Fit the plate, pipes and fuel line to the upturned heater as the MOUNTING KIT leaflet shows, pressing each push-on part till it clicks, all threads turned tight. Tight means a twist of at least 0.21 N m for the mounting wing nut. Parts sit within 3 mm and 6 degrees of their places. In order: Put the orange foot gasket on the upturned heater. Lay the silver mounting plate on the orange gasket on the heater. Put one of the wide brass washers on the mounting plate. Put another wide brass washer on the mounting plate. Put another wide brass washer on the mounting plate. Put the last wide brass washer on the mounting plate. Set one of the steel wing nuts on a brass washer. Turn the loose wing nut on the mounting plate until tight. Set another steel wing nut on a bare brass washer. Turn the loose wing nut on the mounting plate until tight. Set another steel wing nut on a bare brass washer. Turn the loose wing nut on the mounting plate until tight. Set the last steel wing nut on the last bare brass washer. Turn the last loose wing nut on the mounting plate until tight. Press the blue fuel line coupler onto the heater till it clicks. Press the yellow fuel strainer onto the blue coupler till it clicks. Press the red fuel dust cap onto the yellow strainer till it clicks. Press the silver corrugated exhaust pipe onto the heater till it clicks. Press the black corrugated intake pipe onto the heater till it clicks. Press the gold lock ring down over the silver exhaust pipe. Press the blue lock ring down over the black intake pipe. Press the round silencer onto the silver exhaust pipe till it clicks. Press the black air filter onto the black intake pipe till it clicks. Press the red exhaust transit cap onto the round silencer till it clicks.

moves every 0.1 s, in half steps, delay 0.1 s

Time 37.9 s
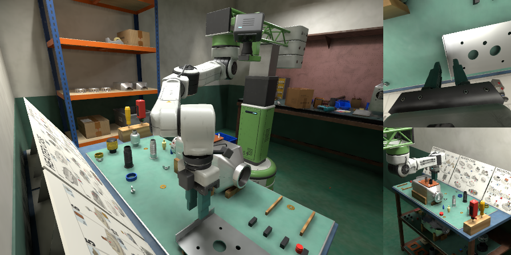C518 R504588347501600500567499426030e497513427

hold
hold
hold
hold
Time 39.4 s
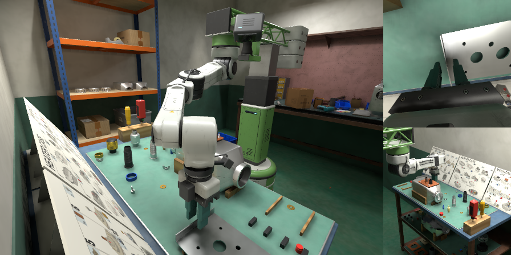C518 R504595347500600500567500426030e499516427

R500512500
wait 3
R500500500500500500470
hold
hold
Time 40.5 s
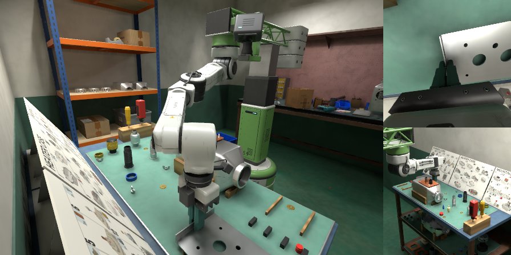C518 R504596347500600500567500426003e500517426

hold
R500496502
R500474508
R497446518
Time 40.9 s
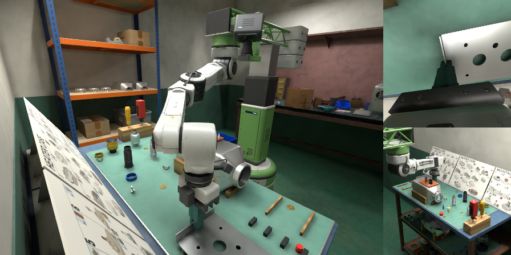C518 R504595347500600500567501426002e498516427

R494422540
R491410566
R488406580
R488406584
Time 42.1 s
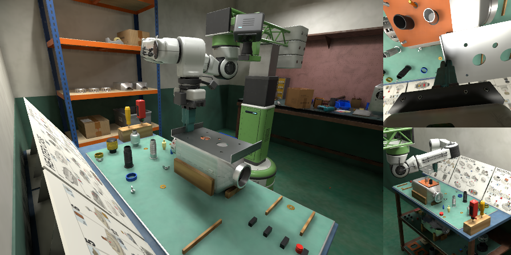C518 R496547400499600500568501426002e457481472

R483492621
R485496621
R485496621
R485498617
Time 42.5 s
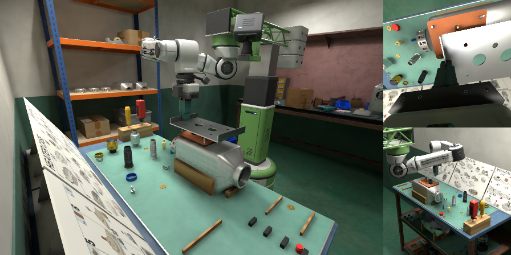C518 R492546425499600500568501426002e452479496

R488510592
R493522558
R497520526
hold
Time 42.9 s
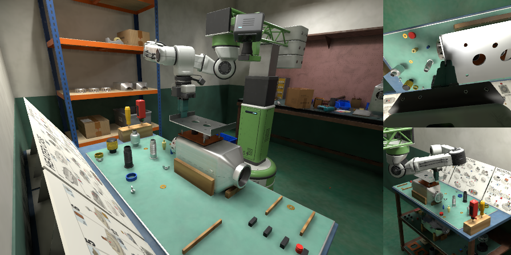C518 R491550439499600501567501426002e451481510

hold
hold
R500504500
R500508502
R500512502498502498500
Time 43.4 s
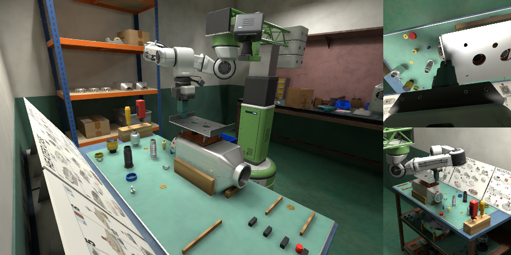C518 R490551439500600501567501426002e450482511

R502514500
R502518498498500498500
R502516498
R500514500
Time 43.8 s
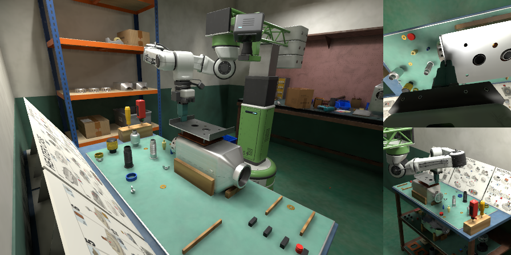C518 R490554439500600500567500426002e450484510

R500512500
R500512500
R500512500
R500512500
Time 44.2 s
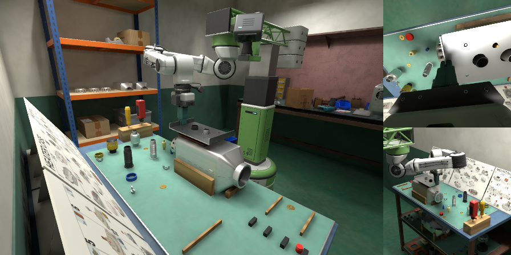C518 R490557439500600500567500426002e450486510

R502512500
R502512500
R500510500
R500504500496500498500
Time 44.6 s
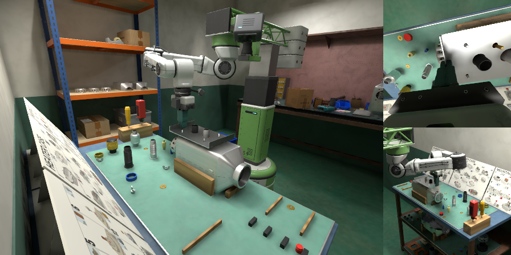C518 R490560439500600500567500426002e450488510

hold
R502498500500500500500
hold
hold
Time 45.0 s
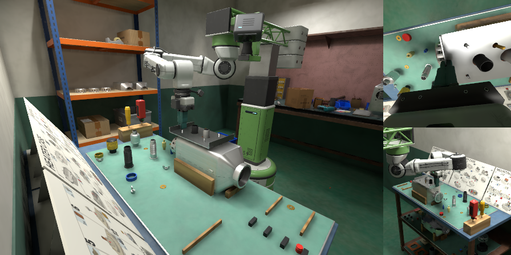C518 R491561439500600500567500426002e450488510

R500500500500500500531
hold
hold
hold
hold
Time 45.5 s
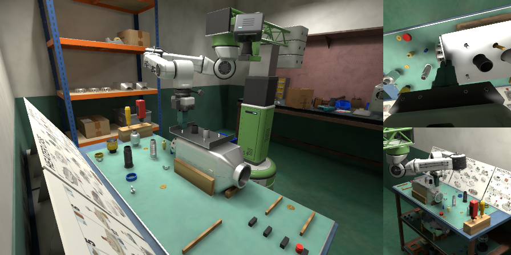C518 R490561439500600500567500426008e450488510

hold
hold
hold
R500494502
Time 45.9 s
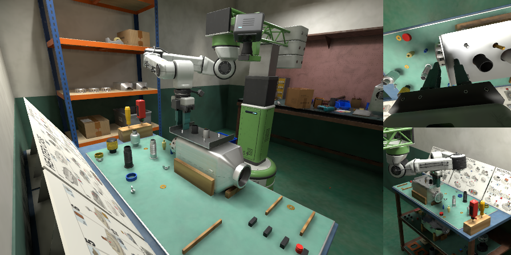C518 R490561439500600500567500426033e449488510

R498470506
R493446516500504500500
R484442549500528500500
R472454583500554500500
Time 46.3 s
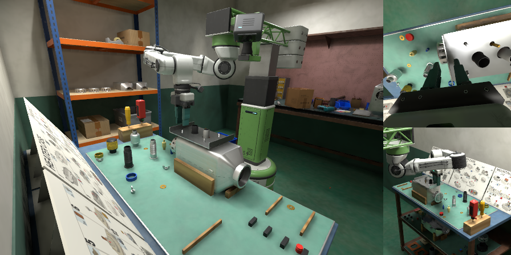C518 R489553442500600499564499424033e451482517

R463476602500566500500
R463500606500566500500
R468530593502568500500
R473556575502572500500
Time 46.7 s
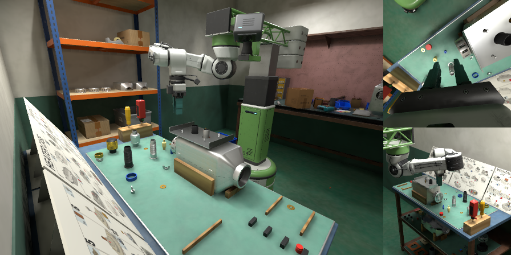C518 R482550463500600499522499403033e458480544

R479582561500572500500e523548565
R481596557500570500500e522560555
R482602553500568500500e524568551
R482604553500566500500
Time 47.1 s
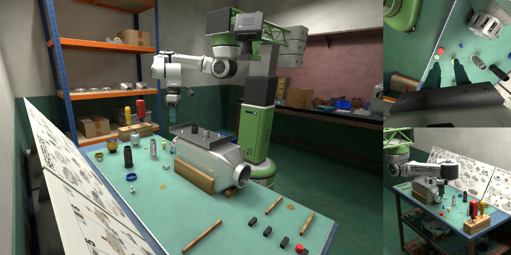C518 R477569476500600500470500405033e463492557

R482602551500566500500
R484596547500562500500
R488578534500544500500
R495556520500524500500
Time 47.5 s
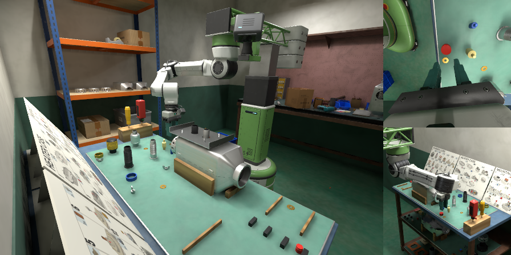C518 R474590487500600499431500428033e470506566

R498530508500510502500
hold
hold
hold
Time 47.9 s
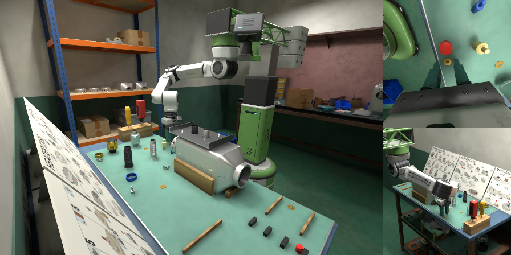C518 R473595488499600499426499433033e471508566

R500510500
R498522498
R498524498
R498520500
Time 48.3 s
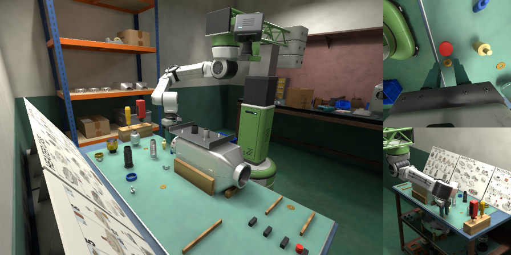C518 R473598488500600499426499433033e470511566

R500512500
hold
hold
hold
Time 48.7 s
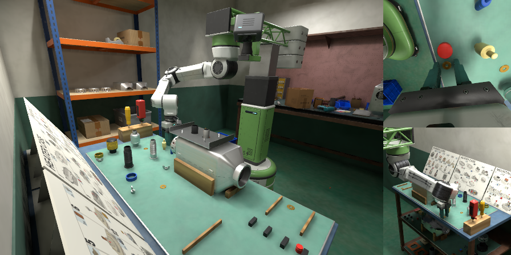C518 R473600488500600500426500433033e470511565

R500502500500500500493
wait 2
R500502500500500500500
R500502498500500500493
hold
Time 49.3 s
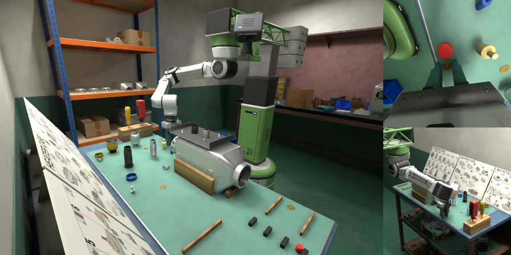C518 R473600488500600500426500433021e470511565

R500502500500500500493
hold
R500496500
R504472494500502500500e500492502
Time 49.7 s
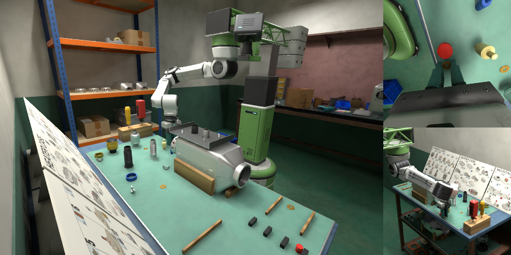C518 R473600488500600500426500433020e470511565

R511444484
R524424465500506500500
R534414445500510500500
R541410436500510500500
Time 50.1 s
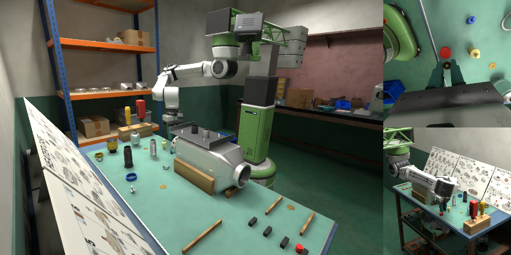C518 R477586481500600500423500436020e466506560

R543410436500510500500
R543410434500510500500
R543410434500510500500
R543410434500512498500
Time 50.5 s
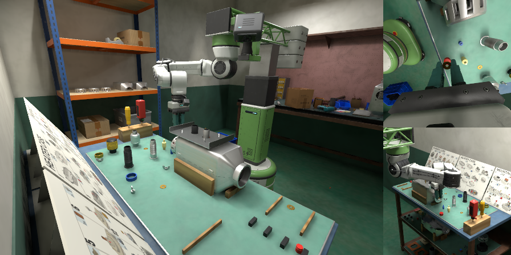C518 R486566467499600500419499442020e456498543

R543412434500512498500
R545422428500512500500
R552436420500512500500
R556470412500512500500
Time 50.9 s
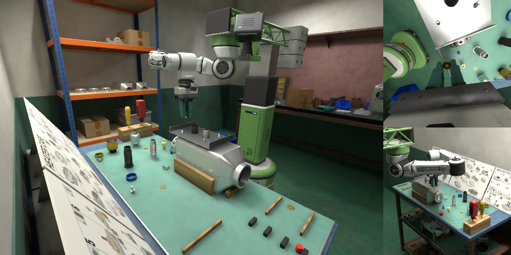C518 R496550452500600500414500450020e450488520

R556504412500510500500
R543530434
R526536461498504500500
R511524484
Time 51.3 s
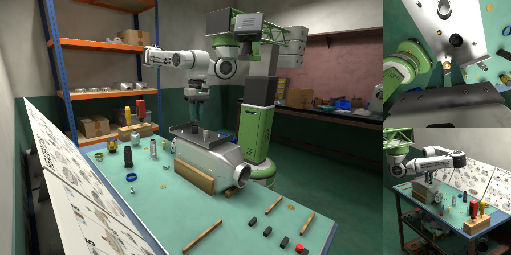C518 R505554438499600500411500454020e450489499

hold
hold
hold
R500504500
R500508500
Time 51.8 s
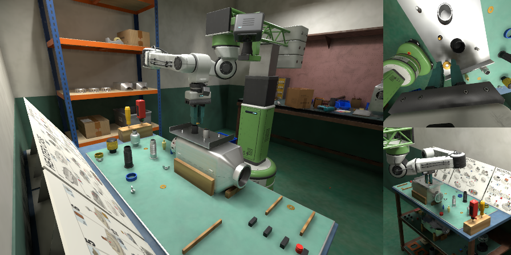C518 R506555437500600500411499454020e450489498

R500512500
R500512500
R500512500
R500510500
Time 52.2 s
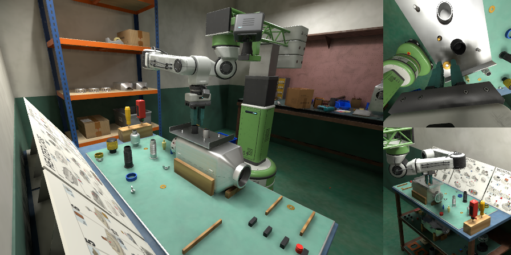C518 R505558437500600500411499454020e450491498

R500506500
hold
hold
R500504500
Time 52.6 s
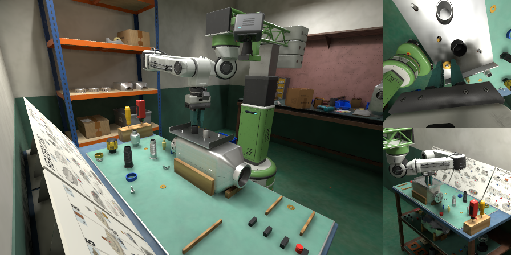C518 R505559437500600500411499454020e450492497

R500510500
R500510500e498516502
R500508500e500514500
hold
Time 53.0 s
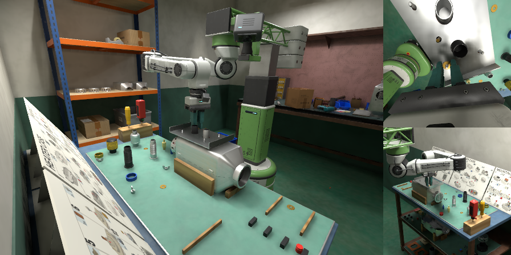C518 R505561437500600500411500454020e450494497

hold
hold
R502500500500500500514
hold
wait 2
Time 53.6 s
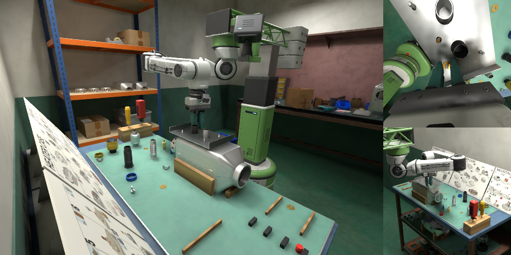C518 R506561437500600500411500454020e450494497

hold
hold
R500496500
R500484500
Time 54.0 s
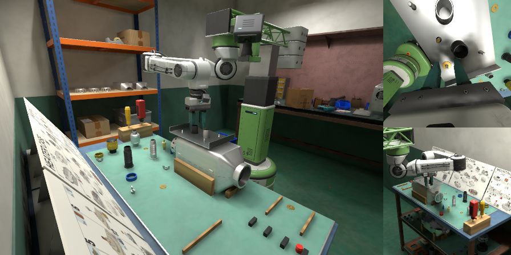C518 R506561437500600500411500454033e450494497

R500470502
R500464502
R500468500
R500482498
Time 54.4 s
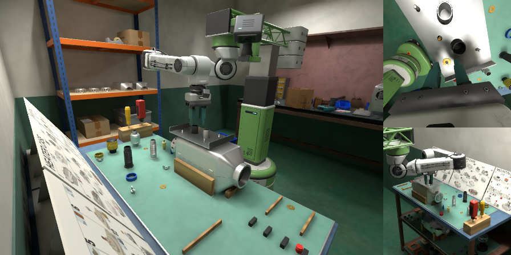C518 R506555437499600500411499454033e450490498

R500492500
hold
hold
Re498500502
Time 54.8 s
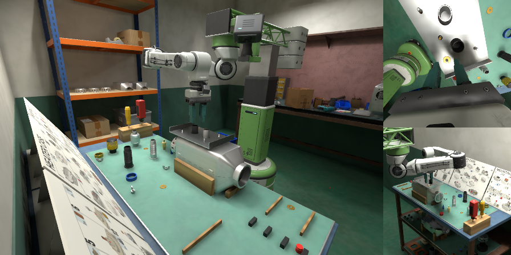C518 R506553437500600500411500454033e450489498

R500492500e498494502
R500480500e500482498
R500466500e500468500
R500454500e500458502
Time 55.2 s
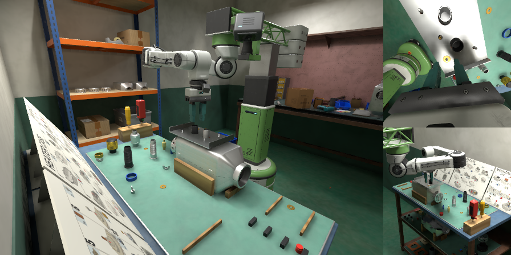C518 R505550437500600500411499454033e450485498

R500454500e500458502
R500458500e500460500
R500460500e500460500
R500462500e500462500
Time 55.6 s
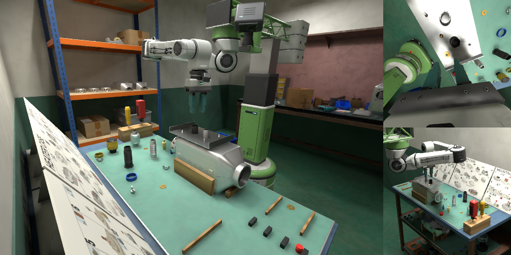C518 R505541437500600500411500454033e450477498

R500464500e500464500
R500466500e500466500
R502466500e498466500
R502460500e498460500
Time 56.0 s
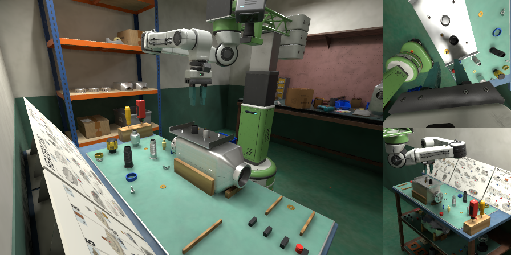C518 R505533437500600500411500454033e450469498

R500454500e500456500
R500458500e500458500
R500462500e500460500
R500468502e500466500
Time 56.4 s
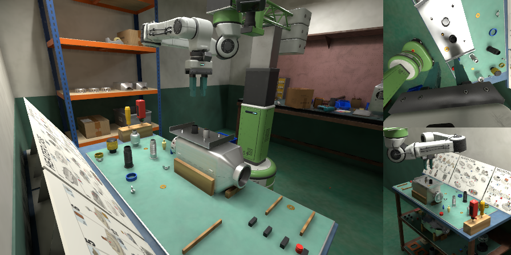C518 R506525437500600500411500454033e450460498

R500478502e498476502
Re498490502
hold
hold
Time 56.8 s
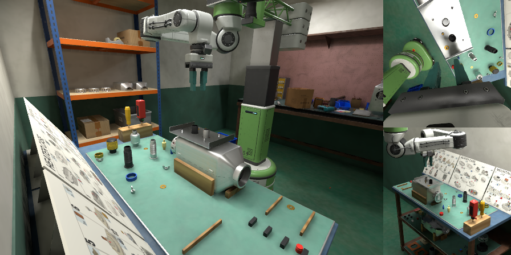C518 R505521437500600500411500454033e450457498

hold
hold
R523498477500498500500
R546500454500496500500
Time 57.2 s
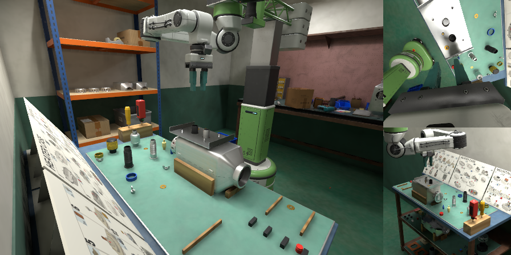C518 R507521436500600500411500454033e450457495

R569504433500496500500
R577510425500496500500
R584522420500494500500
R582538422500494498500
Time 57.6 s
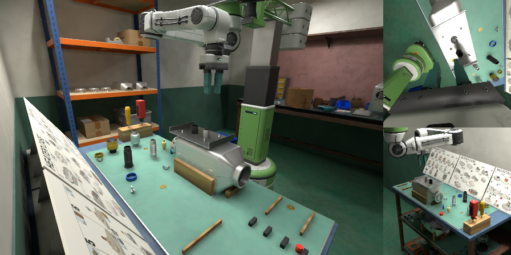C518 R523524420500600500413500451033e457458470

R577554425500492498500
R571566431498490500500
R565576437498490500500
R561582441498492500500
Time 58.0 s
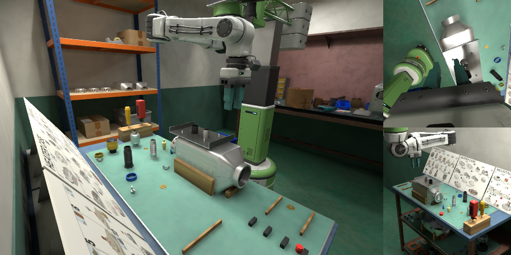C518 R538537406500600501416500445033e469467449

R559586441498492500500
R561586441498492500500
R561586441500492500500
R559586441498494500500
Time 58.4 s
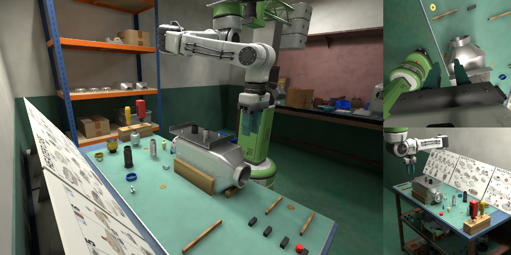C518 R551555393500600501419500441033e484478436

R559588441498494498500
R559586441498492498500
R559586441498492500500
R559586441498494500500
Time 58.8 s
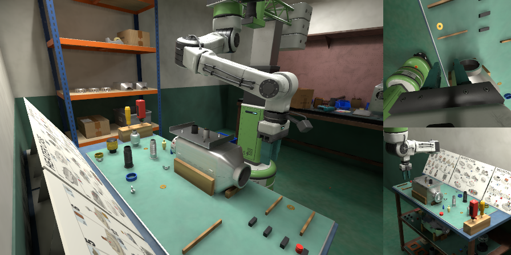C518 R564574380500600501423501437033e501490427

R557586442498494500500
R555580444498494500500
R540570460498494500500
R523556475
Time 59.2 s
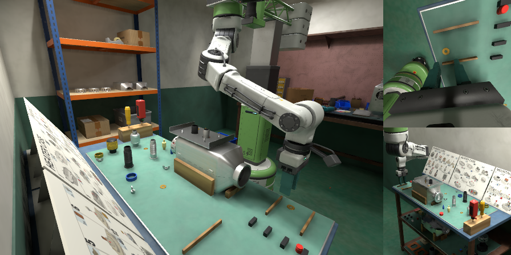C518 R575591370500600502425501433033e522500423

R507532486
hold
R500500500
hold
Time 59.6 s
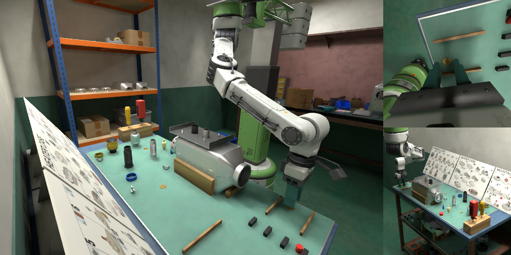C518 R576595368500600501426500433033e525502423

R500500500
R498510500
R500522500
R500526500
